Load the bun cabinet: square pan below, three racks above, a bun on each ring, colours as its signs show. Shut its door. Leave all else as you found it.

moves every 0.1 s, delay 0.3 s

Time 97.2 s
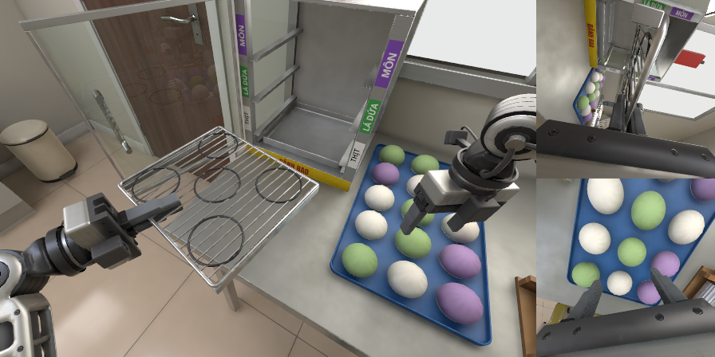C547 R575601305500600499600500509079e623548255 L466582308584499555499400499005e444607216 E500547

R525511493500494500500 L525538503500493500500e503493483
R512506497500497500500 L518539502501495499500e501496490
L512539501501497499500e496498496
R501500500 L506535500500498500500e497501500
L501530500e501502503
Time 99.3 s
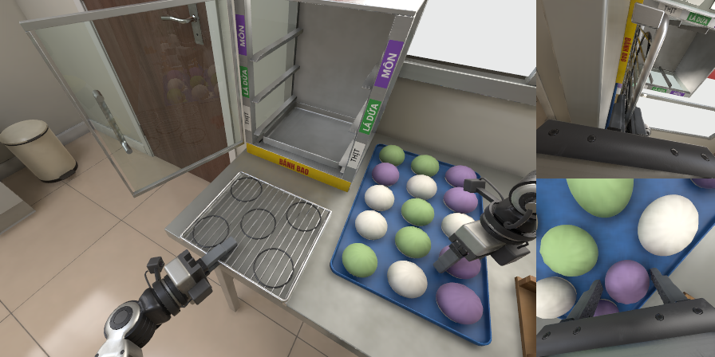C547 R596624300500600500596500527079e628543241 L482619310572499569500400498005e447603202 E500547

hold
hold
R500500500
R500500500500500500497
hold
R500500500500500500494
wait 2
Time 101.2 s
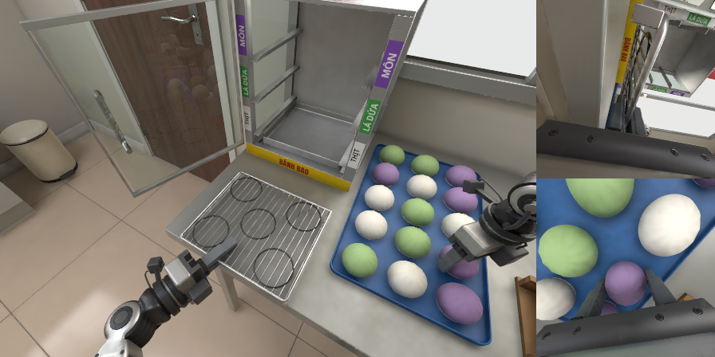C547 R596624300500600500596500527062e628543241 L482619310572499569500400498005e447603202 E500547

R478465502
R466469504500499500500
R456477506
R450484506499498500500
R446491506e483523542
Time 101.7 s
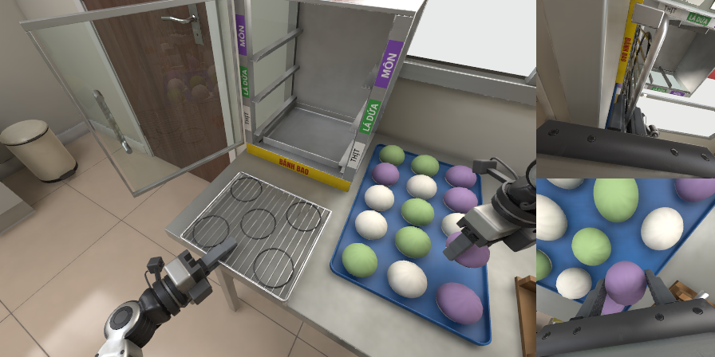C547 R591610301500600500596500527062e628541241 L482619310572499569500400498005e447603202 E500547

R445496506500499500500
R444499506500498500500
R444500506
R444500507500498500500
R444500507
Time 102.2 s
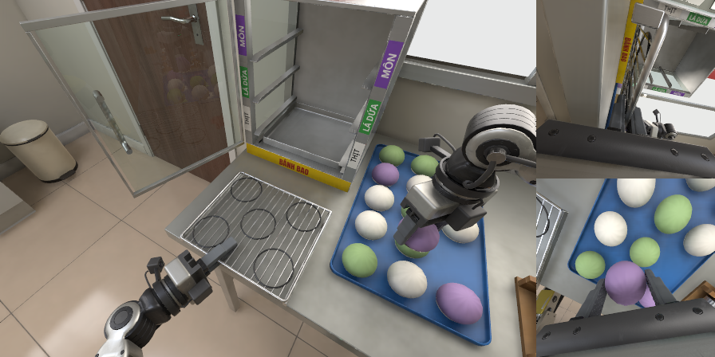C547 R564602304500600500596500529062e620552260 L482619310572499569500400499005e447603202 E500547

R444500506500499501500e459503539
R444500506500498501500e459491538
R444499506e455490534
R444499506501498500500e451496528
R445500506e449500522
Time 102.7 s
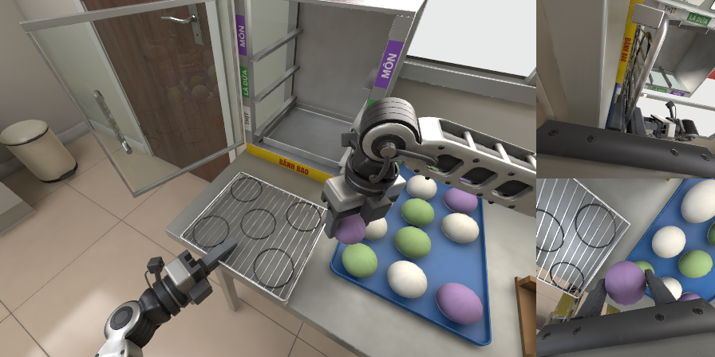C547 R533602308500600499595500532062e599561284 L482619310572499569500400498005e447603202 E500547

R445500506500498501500
R444500506500498501500
R444501506
R445502507500498501500
R447504507
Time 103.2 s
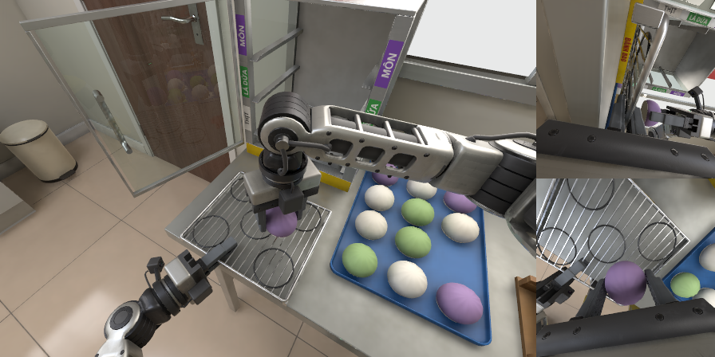C547 R502602312501600500593500536062e572558299 L482619310572499569500400499005e447603202 E500547

R456509505
R467512504501499500500
R481513503
R493512501
R499507501
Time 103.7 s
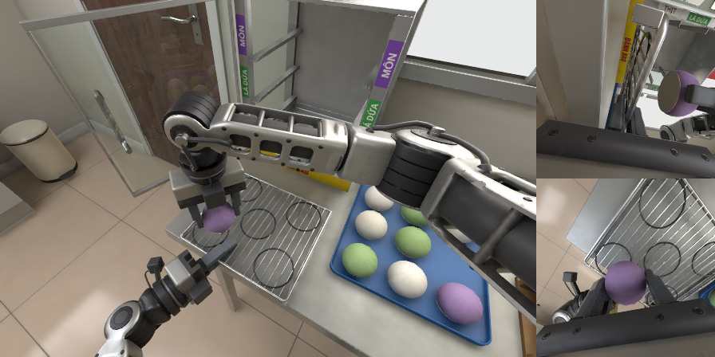C547 R474604315501600499593500538062e544556301 L482619310572499569500400499005e447603202 E500547

hold
R500500500
hold
hold
R500503500
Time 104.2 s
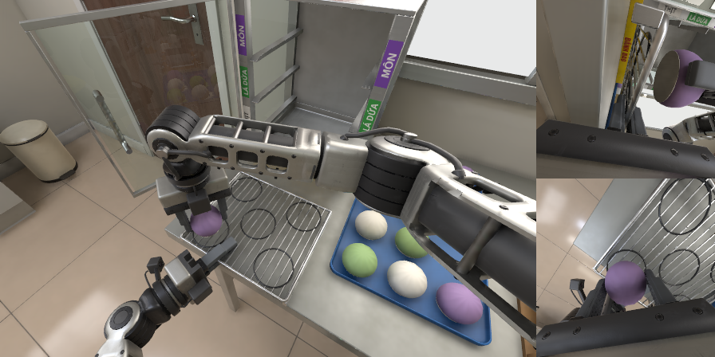C547 R468609316501600500592500539062e538557299 L482619310572499569500400498005e447603202 E500547

R500507500
R499512500500500501500
R499516500
R500514501
R500509500500500500517
hold
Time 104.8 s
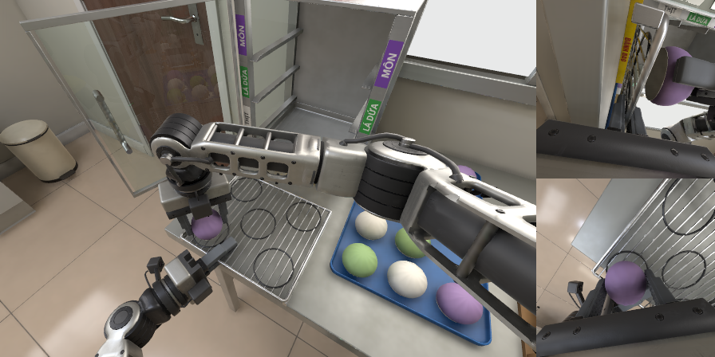C547 R468613316500600500592500539062e538559299 L482619310572499569500400498005e447603202 E500547

R500501500
hold
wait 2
R500492500
R502483499
R509476498
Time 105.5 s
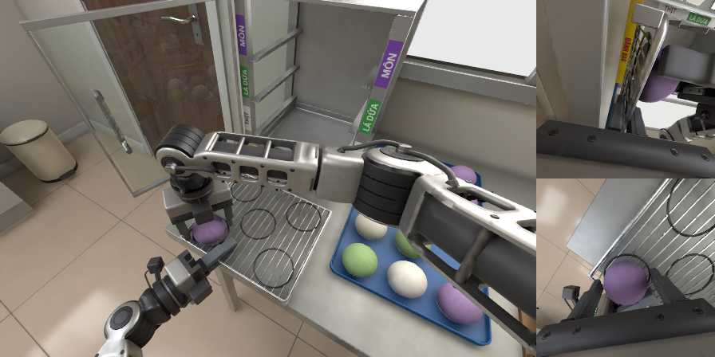C547 R468617316500600500592500539079e538561298 L482619310572499569500400499005e447603202 E500547

R519474497501500501500
R534481495
R546490493501501500500
R553496492501502500500e552507498
R555499493501502500500
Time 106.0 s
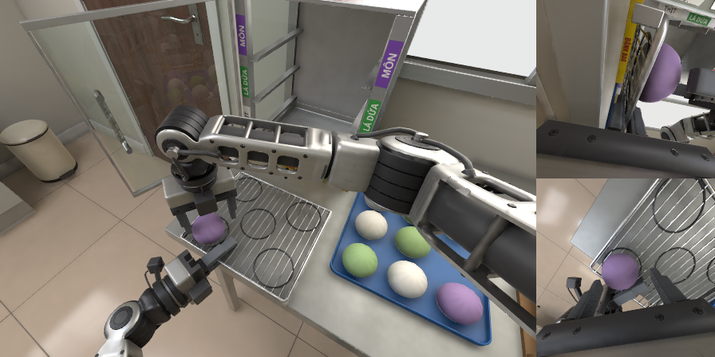C547 R472607315499600501592501539079e543557300 L482619310572499569500400499005e447603202 E500547

R556501495501501500500
R557501496502501500500
R557501498
R557501500501502500500
R557501502501502500500
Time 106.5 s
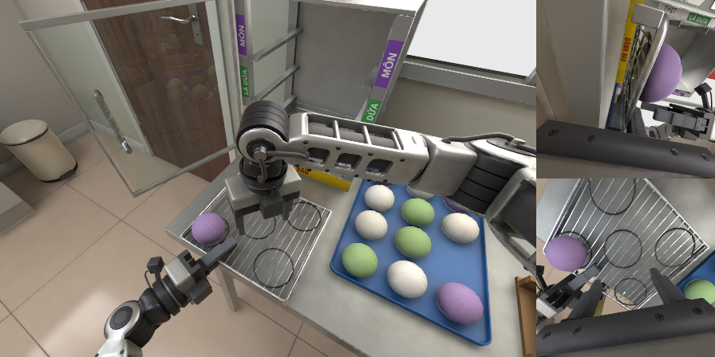C547 R500604312498600504593501537079e572559298 L482619310573499569500400499005e447603202 E500547

R557501503501501500500
R556501505501501500500
R556500507502501501500
R556500509502501501500
R555500511502502500500
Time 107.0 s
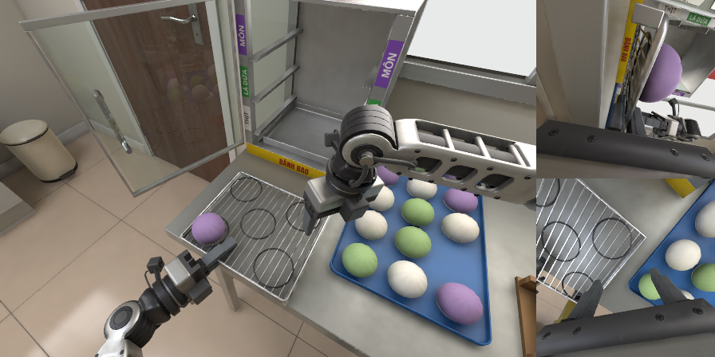C547 R531605312497600507594500534079e601556284 L482619310572499569500400499005e447603202 E500547

R555500513
R554500514501501500500
R554500516502502501500
R554500518
R553500519502501500500
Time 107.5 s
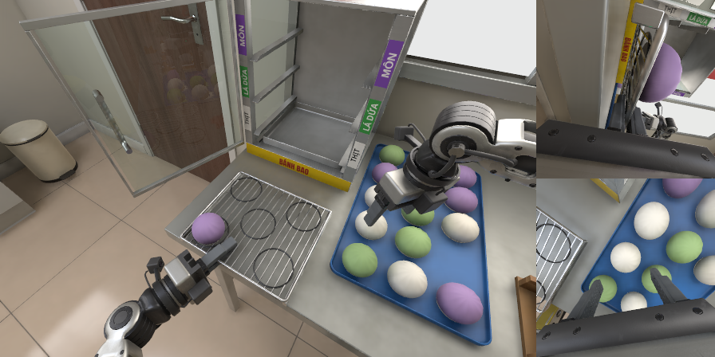C547 R562605317496599510595500532079e619549265 L482619310572499569500400499005e447603202 E500547

R552500521502501500500
R552502523502502500500
R550504524502502500500
R546507524502501500500
R541510522502501500500e496501509
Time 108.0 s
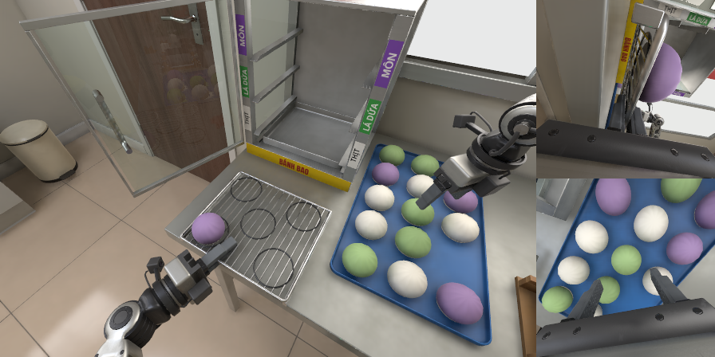C547 R591605327495599513596501530079e624545254 L482619310572499569500400499005e447603202 E500547

R530511517
R518508511
R508505505
hold
R499500500501500500500
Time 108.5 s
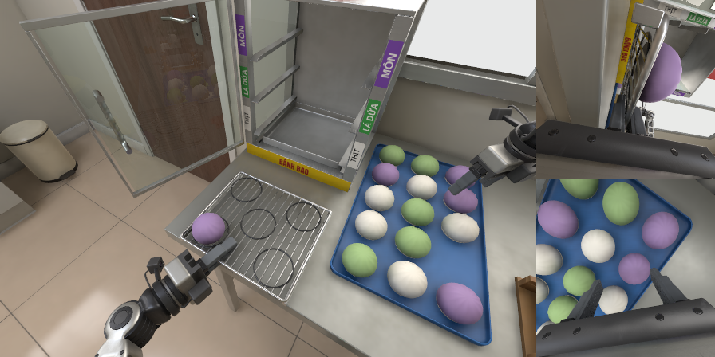C547 R615609338495599516596501527079e623546258 L482619310572499569500400499005e447603202 E500547

hold
hold
R500506500
R501513500
R501523500500501500500
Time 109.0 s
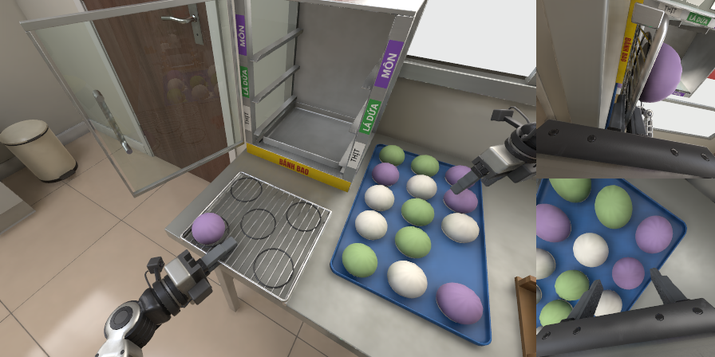C547 R617610340495598517596500527079e622546259 L482619310572499569500400499005e447603202 E500547

R500528500
R500525500
R501516500500500499500
R501508500
hold
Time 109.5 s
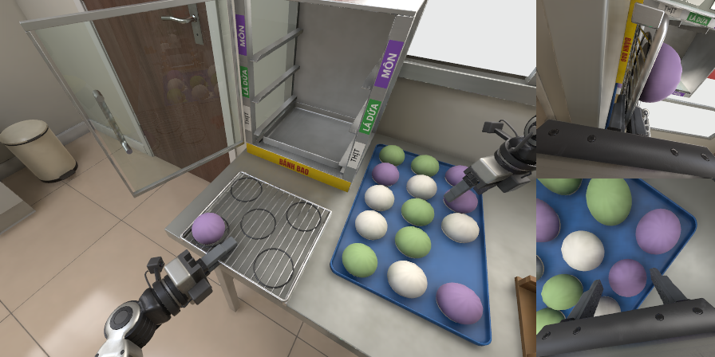C547 R617619340495598517596500526079e621549260 L482619310572499569500400499005e447603202 E500547

R500500500
R499500500500500500489
hold
hold
hold
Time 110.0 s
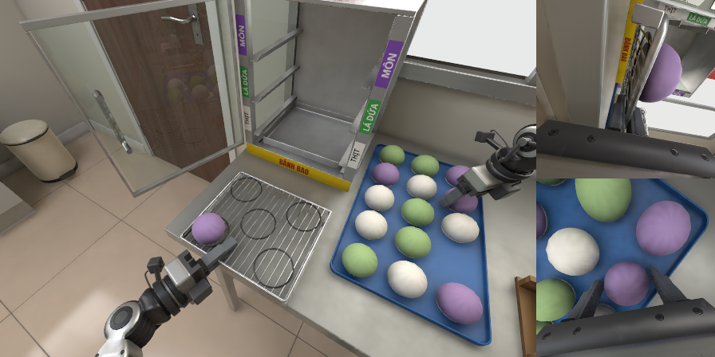C547 R618624340496598517596500526079e620551261 L482619310572499569500400499005e447603202 E500547

R500499500500500500497
hold
R500499500500500500495
hold
hold
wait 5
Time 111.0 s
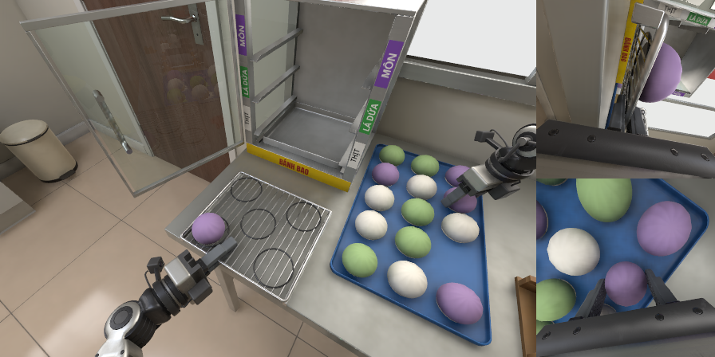C547 R617624340496599517596500526062e620551261 L482619310572499569500400499005e447603202 E500547

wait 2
R501492499500500501500
R500483499
R496471497
R488463494
R476463489
R463470483
R453480480
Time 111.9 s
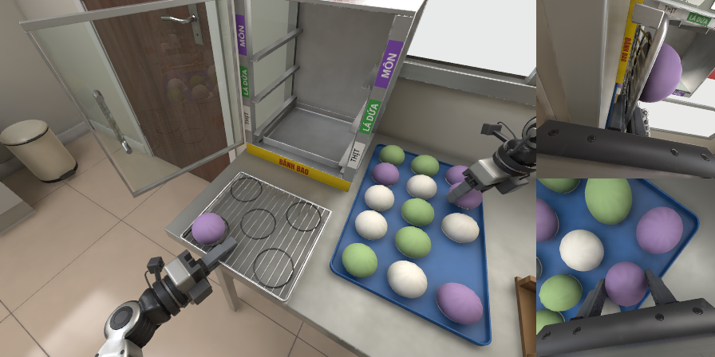C547 R617617339495598517596500526062e622548259 L482619310572499569500400499005e447603202 E500547

R448488480
R445494482
R443498484
R442500486
R441501489e488509524
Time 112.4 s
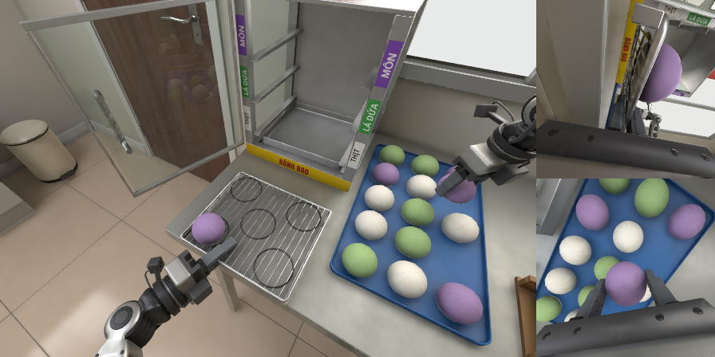C547 R596602331495598517596500526062e624544254 L482619310572499569500400499005e447603202 E500547

R441500493e483509531
R441499497
R441500500
R441500503
R442499507
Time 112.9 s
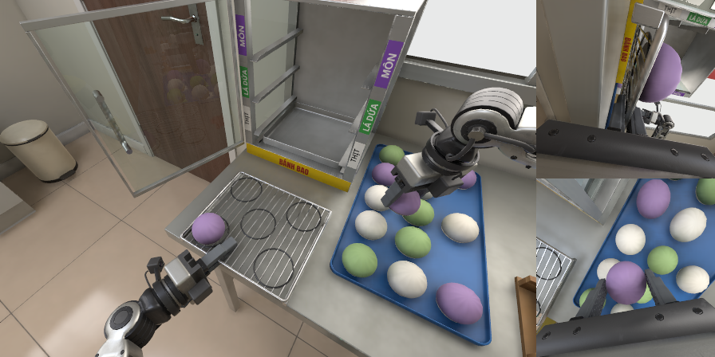C547 R564602324495598517596500526062e619548265 L482619310572499569500400499005e447603202 E500547

R442499510
R443500512
R444500515
R445499519
R445499522
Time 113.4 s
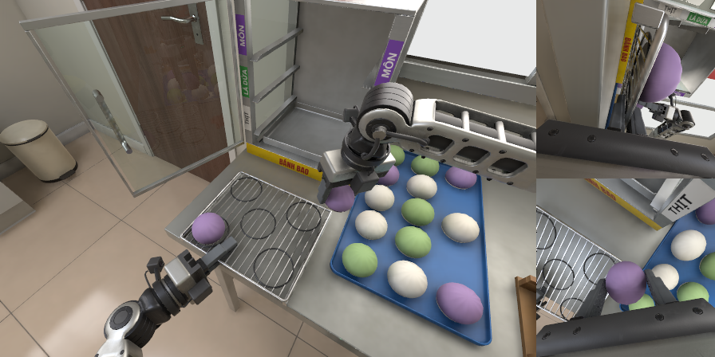C547 R532602327495599516596500526062e599555286 L482619310572499569500400499005e447602202 E500547

R446501524
R449503525
R456507523
R466512519
R480514513
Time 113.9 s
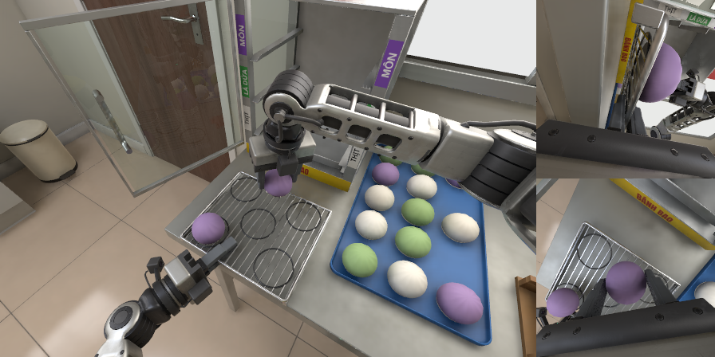C547 R502602338496599516596500526062e570555300 L482619310572499569500400499005e447602202 E500547

R492513507
hold
R501502501
hold
hold
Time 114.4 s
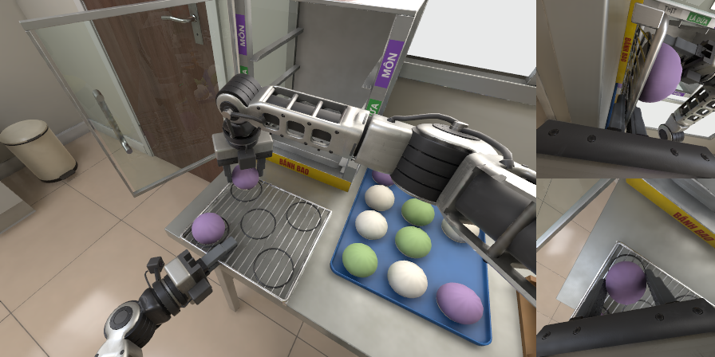C547 R486608346495599516596500526062e551555302 L482619310572499569500400499005e447602202 E500547

R500504500
R500508499
R500513499
R500516500
R499515499
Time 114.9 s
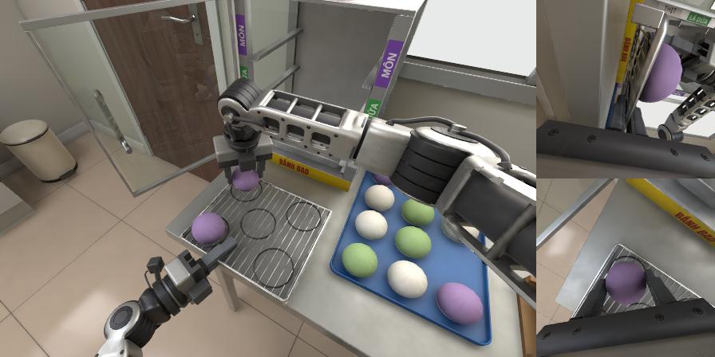C547 R486610347495598517596500526062e551556301 L482619310572499569500400499005e447603202 E500547

R499511499500500500517
hold
hold
hold
hold
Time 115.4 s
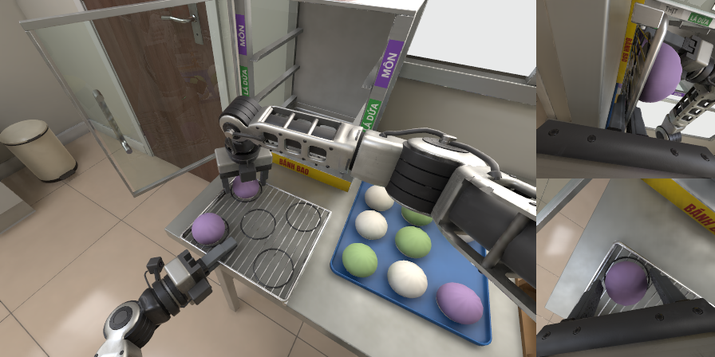C547 R486617346495599517596500526079e550559300 L482619310573499569500400499005e447602202 E500547

hold
R501491500
R502482499
R509475493501500500500
R518474486501499500500
R530481478501499501500
R540491471501499501500
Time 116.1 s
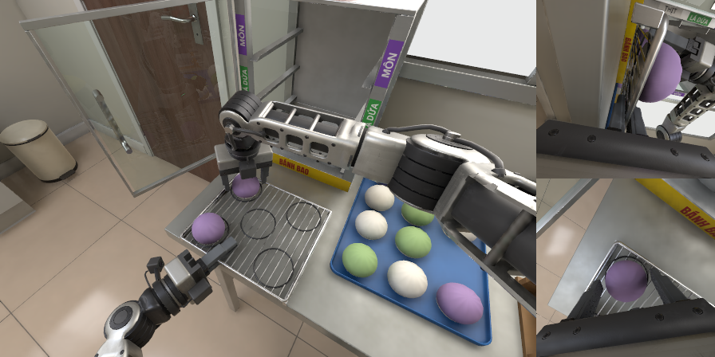C547 R486613346495598517596500527079e551558301 L482619310572499569500400499005e447602202 E500547

R547498468502498500500
R550500469502498500500
R552501471501498501500
R553501474501498501500
R555501479502498500500
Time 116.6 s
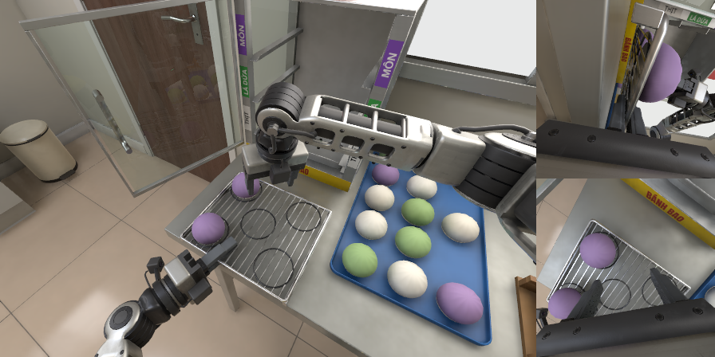C547 R503604334494598520596500529079e574557298 L482619310572499569500400499005e447603202 E500547

R557501484502498500500
R558501492501498500500
R557500501501498501500
R554500512502498501500
R551500522502498500500
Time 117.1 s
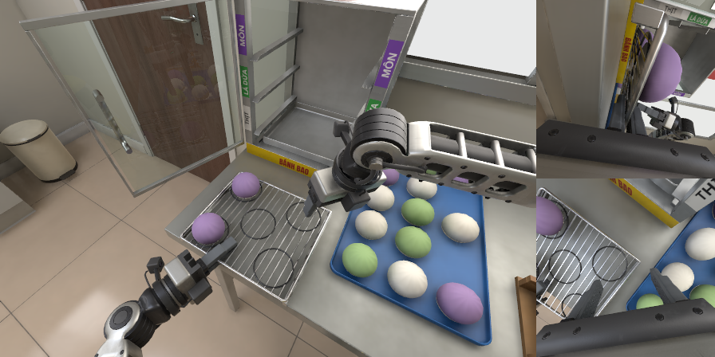C547 R533604321492597524595500532079e604556281 L482619310572499569500400499005e447602202 E500547

R546500532502498500500
R541500541502498501500e504492496
R535500547502499501500
R529502550503499500500
R522506550503498500500
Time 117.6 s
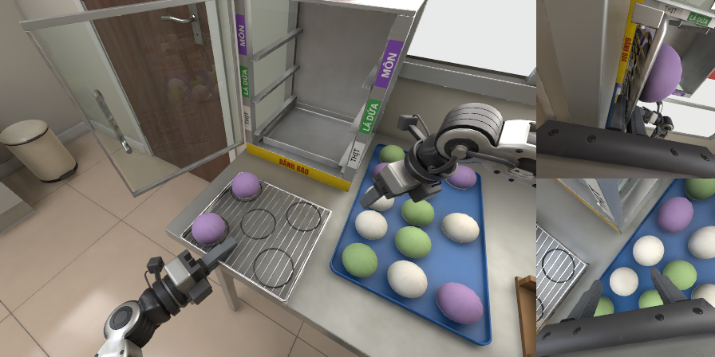C547 R561604329489596527593500536079e619549264 L482619310572499569500400499005e447602202 E500547

R517509547502498500500
R511510537502499500500
R506508524
R502504511501500500500
hold
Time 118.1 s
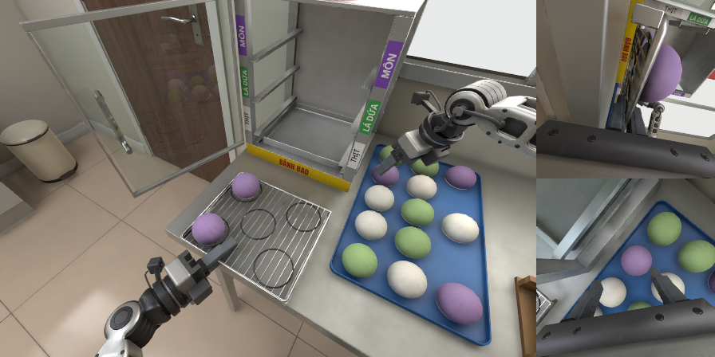C547 R577607356487594530592500539079e613551273 L482619310572499569500400499005e447603202 E500547

hold
hold
R500501500
R500504500
R500510500
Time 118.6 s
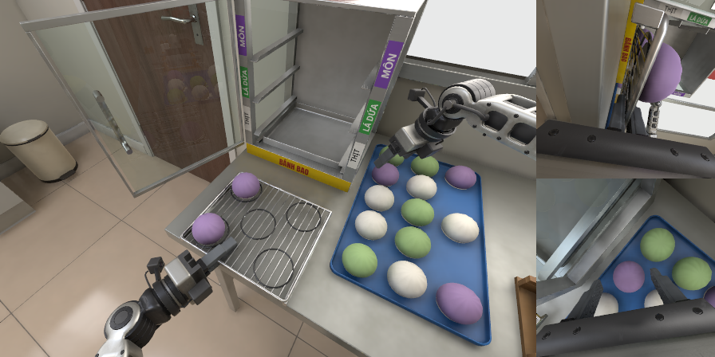C547 R579609362487594531592500539079e610552277 L482619310572499569500400499005e447603202 E500547

R500518501
R499527502
R499528501501499500500
R500522501
R500513500
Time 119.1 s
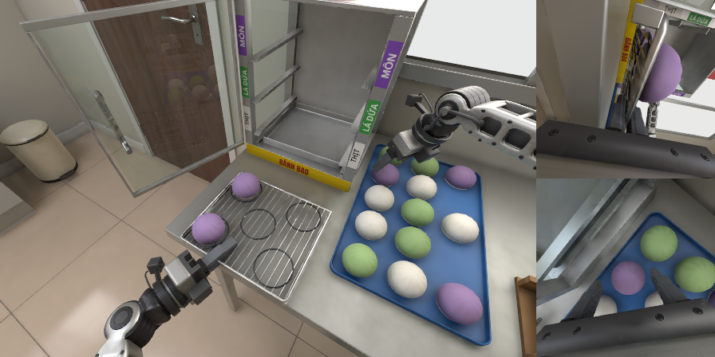C547 R579614362487594531592500539079e609554277 L482619310572499569500400499005e447603202 E500547

R499505500
R500501500
hold
R500500500500500500489
hold
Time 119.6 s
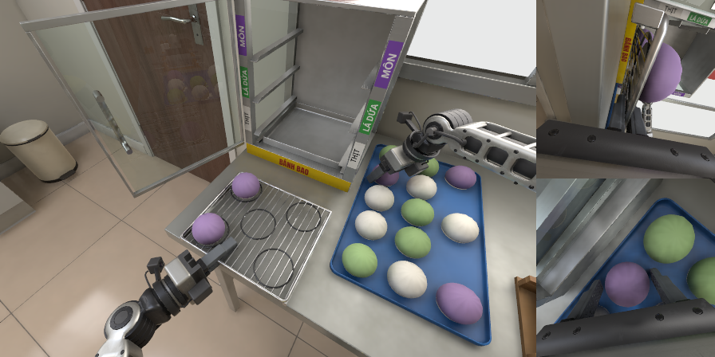C547 R578624363486594532592500540079e607558278 L482619310572499569500400499005e447603202 E500547

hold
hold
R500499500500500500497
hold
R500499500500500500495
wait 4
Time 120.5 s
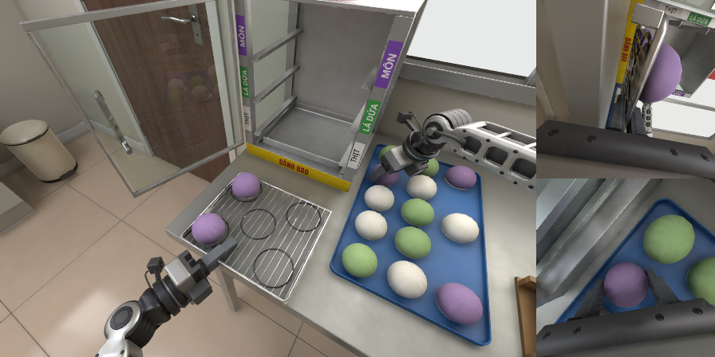C547 R578624363486594532592500540065e607558278 L482619310572499569500400499005e447603202 E500547

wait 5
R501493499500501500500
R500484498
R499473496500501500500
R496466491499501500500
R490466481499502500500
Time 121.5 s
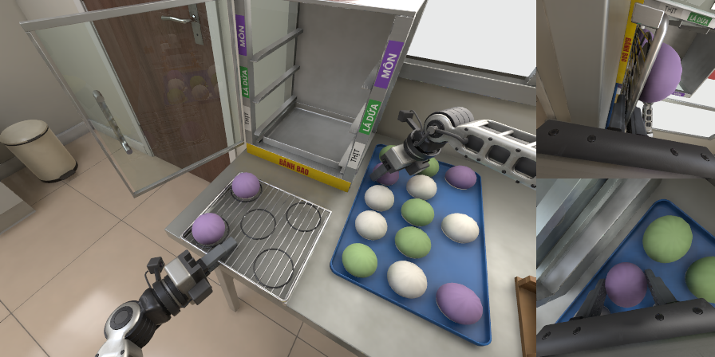C547 R579622362487594532592500539062e607557277 L482619310572499569500400499005e447603202 E500547

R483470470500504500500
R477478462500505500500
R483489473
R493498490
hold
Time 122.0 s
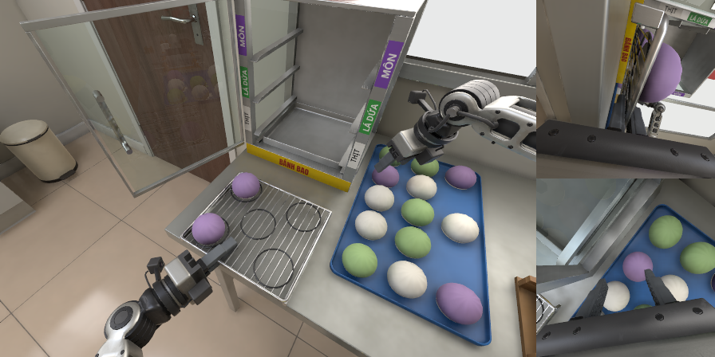C547 R573605352489594533594499535061e614551272 L482619310572499569500400499005e447603202 E500547

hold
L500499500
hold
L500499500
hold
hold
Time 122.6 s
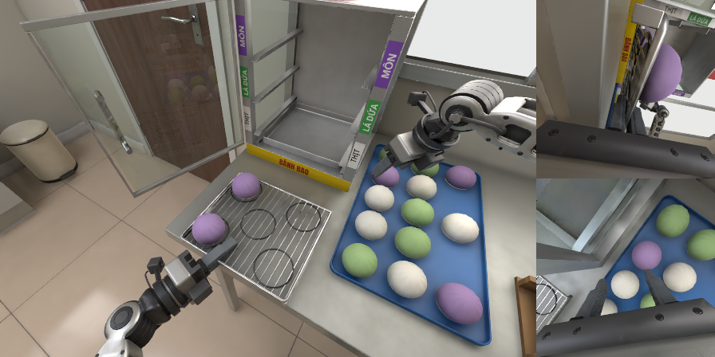C547 R570604348489594532594500534061e616550270 L482619310572499569500400499005e447603202 E500547

hold
R504502506500499500506
R509505513500498500515
R514509522500497500500
R516512528500497500500
R514511525501497500500
R510507517501498500500
R506503508500499500500
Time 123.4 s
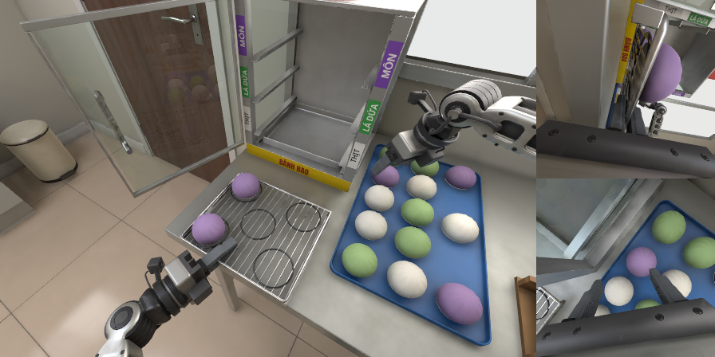C547 R573606353488594532593500536076e614551272 L482619310572499569500400499005e447603202 E500547

R502501502500500500503
hold
hold
R500500500
hold
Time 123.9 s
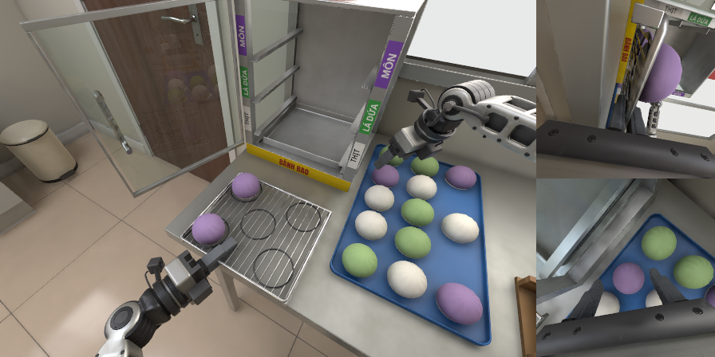C547 R578609361487594531592500539079e610553276 L482619310572499569500400499005e447603202 E500547

hold
R500506500
R500513500
R500523500
R500529500
R500526500500499500500
R500517500
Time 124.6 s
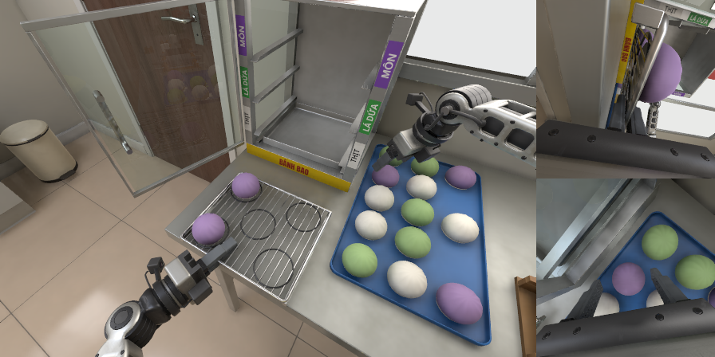C547 R578612361487594531592500539079e610554276 L482619310572499569500400499005e447603202 E500547

R500508500
hold
hold
R500500500500500500488
hold
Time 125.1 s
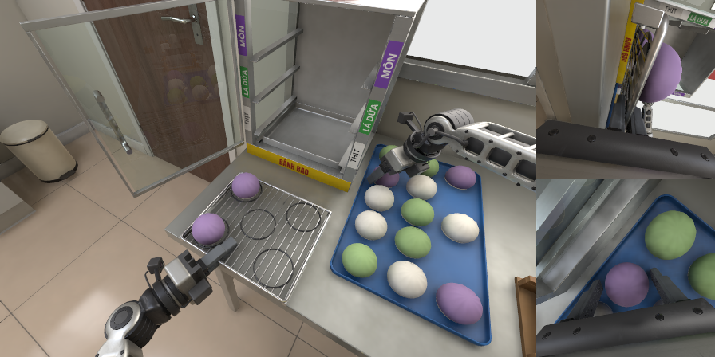C547 R578623361486594531592500540079e608558277 L482619310572499569500400499005e447603202 E500547

hold
hold
R500499500501500500497
hold
hold
